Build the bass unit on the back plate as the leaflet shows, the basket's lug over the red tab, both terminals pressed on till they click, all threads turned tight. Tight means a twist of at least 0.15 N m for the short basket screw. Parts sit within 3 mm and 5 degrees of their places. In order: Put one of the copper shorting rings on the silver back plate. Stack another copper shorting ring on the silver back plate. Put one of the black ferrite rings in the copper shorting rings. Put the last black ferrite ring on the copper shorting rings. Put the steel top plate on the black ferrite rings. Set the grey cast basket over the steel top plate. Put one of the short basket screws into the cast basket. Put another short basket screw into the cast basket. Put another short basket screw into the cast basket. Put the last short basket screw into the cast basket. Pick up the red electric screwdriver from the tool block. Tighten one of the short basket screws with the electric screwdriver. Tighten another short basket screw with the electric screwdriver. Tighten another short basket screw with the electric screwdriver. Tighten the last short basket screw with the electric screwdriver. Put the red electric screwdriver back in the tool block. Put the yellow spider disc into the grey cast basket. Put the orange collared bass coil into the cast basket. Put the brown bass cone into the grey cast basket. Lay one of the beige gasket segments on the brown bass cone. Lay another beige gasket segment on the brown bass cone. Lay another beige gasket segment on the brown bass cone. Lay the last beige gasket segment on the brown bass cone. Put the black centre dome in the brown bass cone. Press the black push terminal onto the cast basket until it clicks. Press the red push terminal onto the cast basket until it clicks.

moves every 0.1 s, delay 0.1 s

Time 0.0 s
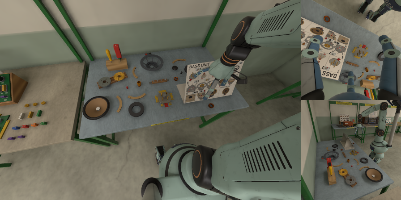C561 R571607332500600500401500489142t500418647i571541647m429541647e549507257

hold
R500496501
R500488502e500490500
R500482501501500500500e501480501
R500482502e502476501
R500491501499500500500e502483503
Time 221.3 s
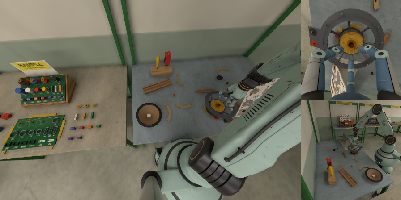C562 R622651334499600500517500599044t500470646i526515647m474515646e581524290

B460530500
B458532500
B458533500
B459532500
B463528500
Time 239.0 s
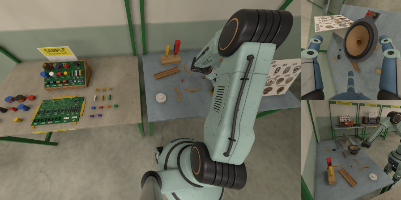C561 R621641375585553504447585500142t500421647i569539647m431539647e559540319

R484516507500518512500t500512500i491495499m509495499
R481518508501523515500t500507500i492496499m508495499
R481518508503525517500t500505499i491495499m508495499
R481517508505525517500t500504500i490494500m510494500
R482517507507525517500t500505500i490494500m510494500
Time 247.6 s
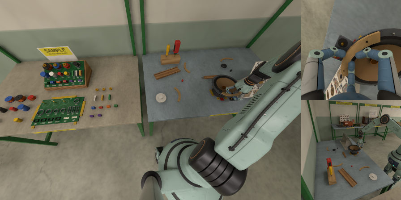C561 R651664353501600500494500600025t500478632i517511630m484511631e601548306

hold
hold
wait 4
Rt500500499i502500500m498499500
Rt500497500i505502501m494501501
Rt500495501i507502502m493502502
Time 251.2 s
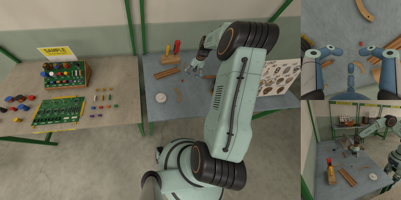C561 R579654398501600500442500581043t500471633i526515632m474515633e563548324

R476511516501495500500
R486511509501497500500
R494507504
hold
hold
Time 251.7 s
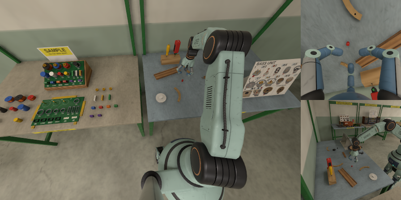C561 R567659405501600500435501576043t500471633i526515632m474515633e558555329

hold
hold
B500498500
B501496500
B502494500
B502492500
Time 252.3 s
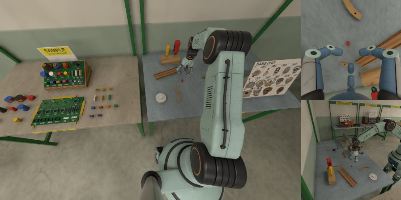C561 R567659405501600501435500576043t500471633i526515632m474515633e558555329

B502490500
B502488500
B503486500
B504484500
B504483501
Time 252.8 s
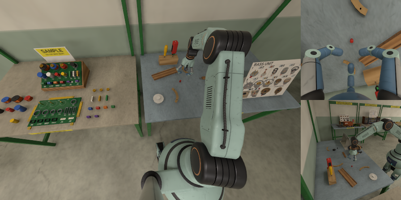C561 R567659405501600501435500576043t500471633i526515632m474515633e558555329

B504481501
B505479500
B505477500
B506475500
B506474500
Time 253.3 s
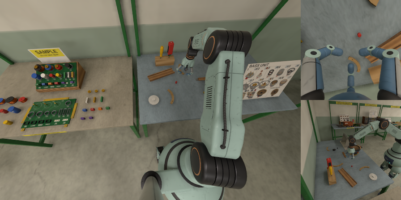C561 R567659405501600501435500576043t500471633i526515632m474515633e559555330

B506473501
B506471501
B507469500
B507468500
B508467501
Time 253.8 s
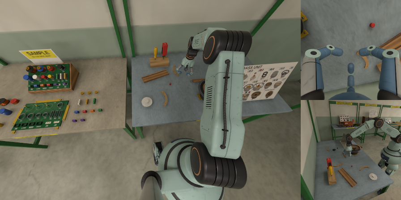C561 R567659405501600501435500576043t500471633i526515632m474515633e558555330

B508466501
B508465500
B508464500
B508463501
B508462501
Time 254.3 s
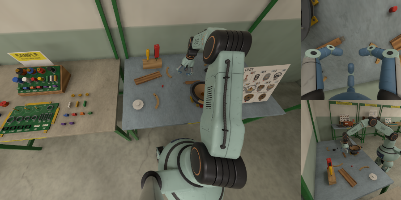C561 R567659405501600501435500576043t500471633i526515632m474515633e560555330

B509462500
B509461500
B509461501
B509460501
B509459500
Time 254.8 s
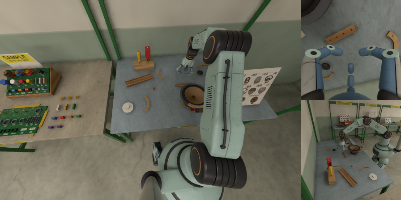C561 R567659405501600501435500576043t500471633i526515632m474515633e560555330

B509459500
B509460501
B509460501
B509460500
B509460500
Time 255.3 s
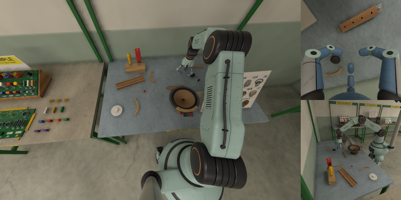C561 R567659405501600501435500576043t500471633i526515632m474515633e558555329

B509460501
B509461501
B509461501
B508462500
B508463500
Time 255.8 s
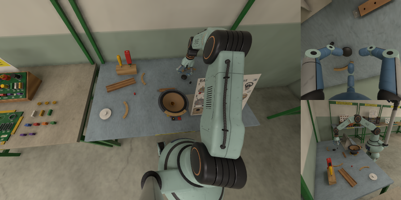C561 R567659405501600501435500576043t500471633i526515632m474515633e560555330

B508464500
B508464501
B508465501
B508466501
B507468500
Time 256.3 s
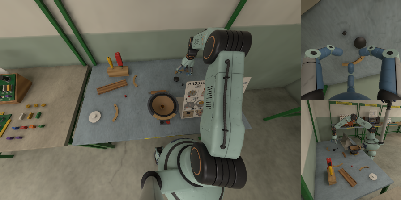C561 R567659405501600501435500576043t500471633i526515632m474515633e559555330

B507469500
B507470500
B506472501
B506474501
B506475500
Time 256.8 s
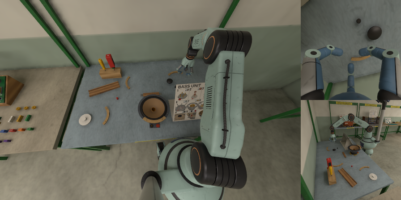C561 R567660405501600501435500576043t500471633i526515632m474515633e559555330

B505476500
B505478500
B505480500
B504482500
B503483501
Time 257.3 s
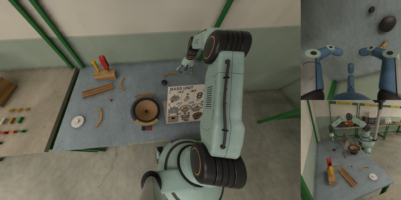C561 R567659405501600501435500576043t500471633i526515632m474515633e559555330

B503485501
B503487500
B503489500
R499500500 B502491500
B501493500
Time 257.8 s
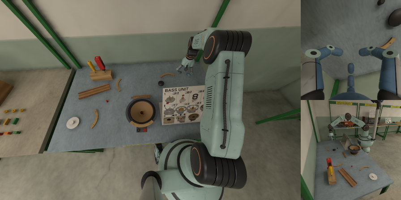C561 R567659405501600501435500576043t500471633i526515632m474515633e558555329

B501495500
hold
hold
hold
hold
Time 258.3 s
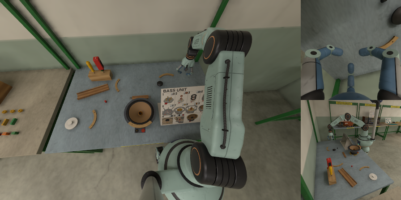C561 R567659405501600501435500576043t500471633i526515632m474515633e558555329

hold
hold
hold
R492503507500509501500
R484507513500518501500
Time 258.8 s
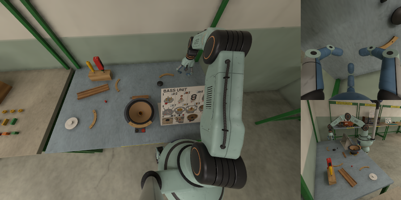C561 R567659406501600501436500577043t500471633i526515632m474515633e557556330

R479508517500525501500
R477507519501529502500
R477507519501530502500
R478507518501530502500
R479507517501531502500
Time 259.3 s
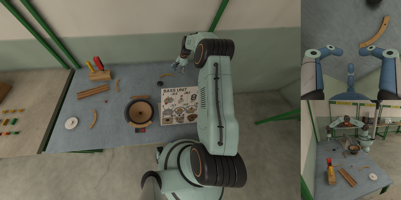C561 R555663415498600501482499598043t500471633i526515632m474515633e552568335

R480507516502531502500
R480509516502531502500
R481510516502530502500
R481513516503530501500
R481516515503531501500
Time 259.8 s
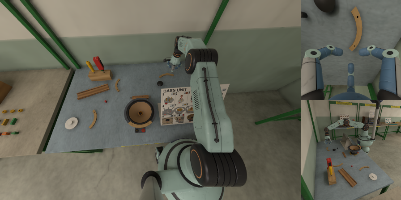C561 R544668424497600505539497592043t500471633i526515632m474515633e547579339

R484522513503531501500
R487527510502528500500
R493526506502519500500
R498520503502509500500
R500511501
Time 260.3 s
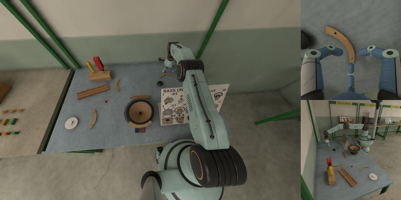C561 R538680429500600510576494564043t500471633i526515632m474515633e543593341

R500504500
R500500500500500500500
hold
hold
R497507497499500500500
R495513495498499500500
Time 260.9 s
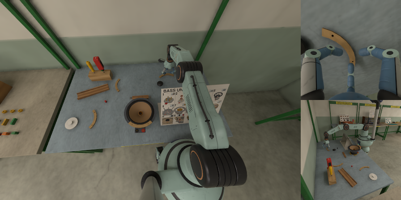C561 R537683429500600510577494563043t500471633i526515632m474515633e543594341

R495515495497499500500
R496514496
R498512497
R499508499
R500504500
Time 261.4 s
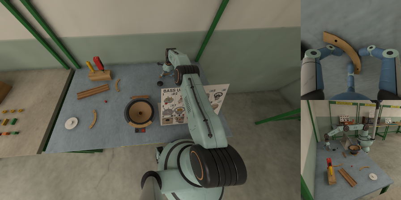C561 R535690427500600507577496564043t500471633i526515632m474515633e542600341

hold
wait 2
R500501500
R500502500
R500503500
hold
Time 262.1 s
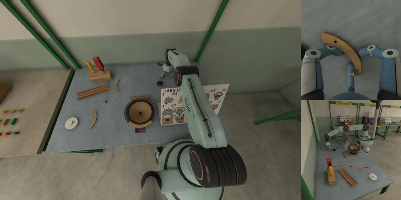C561 R535691427500600507577496564043t500471632i526515632m474515632e542601341

Rt500511500i490494500m510494500
Rt500503499i498499499m502499499
Rt500504499i495497498m505497498
Rt500502499i497498497m503498498
hold
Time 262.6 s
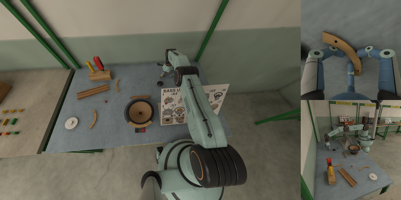C561 R535691427500600507577496564032t500477631i521512631m479512631e542601341

hold
Rt500502500i496498499m502499500
Rm502499500
Rt500502500
R500497500t500502500i496497499m503500500
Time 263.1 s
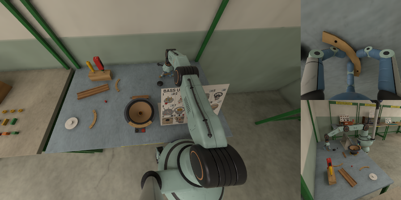C561 R535691427500600507577496564027t500479631i520512631m481509631e542601341

R499490500
R496482495t500503499i495497498m503500499
R491474486m503499499
R484471476500501500500
R479472468499502500500
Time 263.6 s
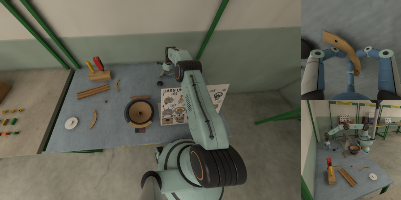C561 R532682423500600507577496564025t500480631i520511632m482509631e540581339

R475474463499502500500
R474477460499502500500
R474480459
R474483460499502500500
R473484459
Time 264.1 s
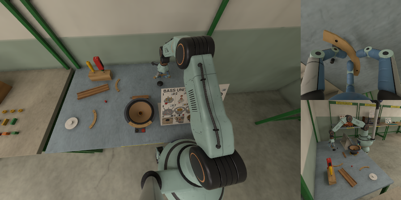C561 R519670402500600507579496561025t500481631i519511632m483508631e533554328

R472485459499502500500
R472486459499502500500
R472487459499502500500
R472488458499502500500
R472490457499502500500
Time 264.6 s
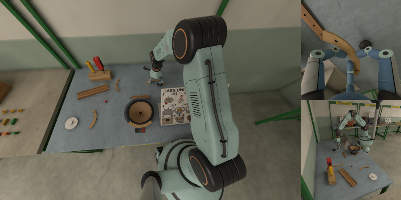C561 R504662380500600507581496558025t500481631i519511632m483508631e525539315

R472491457499502500500
R472491458
R472492458499501500500
R472495458499502500500
R474498460
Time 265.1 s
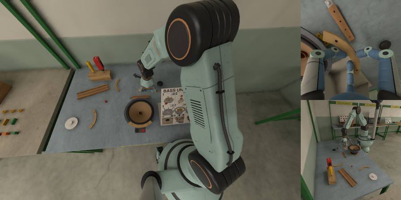C561 R489657356501600507583496555025t500481631i519512632m483508631e519530302

R478501466499501500500
R483505475
R490509486500501501500
R496509494
R499505498
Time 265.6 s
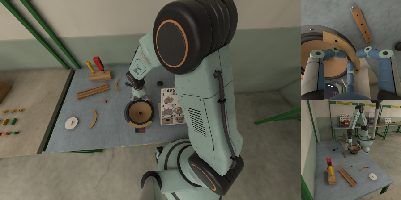C561 R480659342501600507584496554024t500481631i519512632m483508631e514528298

hold
hold
hold
R500494500
R500487500
